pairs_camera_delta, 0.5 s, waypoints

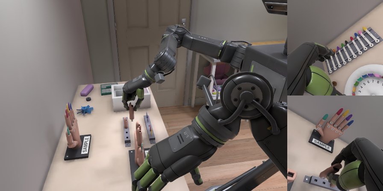R -47 48 792, -9 88 46, -100 -10 -1, 4, tips 15 34 124, 15 61 125, 7 44 63, -10 42 57, -22 42 52. L 49 172 393, 3 88 47, 99 -9 10, 96, tips 15 12 123, 21 -106 124, 4 -106 125, -13 -107 122, -28 -104 102. Base. Camera 609, -3 -88 -47

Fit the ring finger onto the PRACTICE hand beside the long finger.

R: position x=+29 y=+35 z=-83 rotation rx=-0.1 ry=+0.0 rz=+0.0 grip=-4 thumb thumb_x=+1 thumb_y=+12 thumb_z=-4 index index_x=+2 index_y=-11 index_z=-3 middle middle_x=+0 middle_y=+0 middle_z=+0 ring ring_x=+0 ring_y=+2 ring_z=-1 little little_x=+0 little_y=+0 little_z=+0 | L: position x=+0 y=+1 z=-1 rotation rx=+0.1 ry=+0.0 rz=+0.0 | base forward=+0 left=+0 turn_left=+0.0
